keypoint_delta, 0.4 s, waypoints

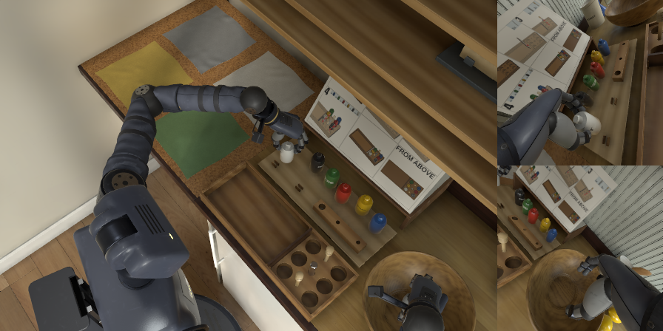R 370 1129 292, 0 100 0, 56 0 83, 69, tips 15 5 124, 24 89 125, 6 89 126, -10 40 66, -21 39 59. L 116 1214 765, 0 100 0, -100 0 8, 35, tips 15 -21 124, 24 -71 125, 6 -72 125, -10 -42 56, -22 -42 51. Base. Camera 1332, 0 87 50, 100 0 0

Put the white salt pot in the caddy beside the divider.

R500500500497500496502500503t500500500i500499500m500500500r500500499l500500500 L494472451515499498485499500t502482496i499508498m500508498r500498499l501500500
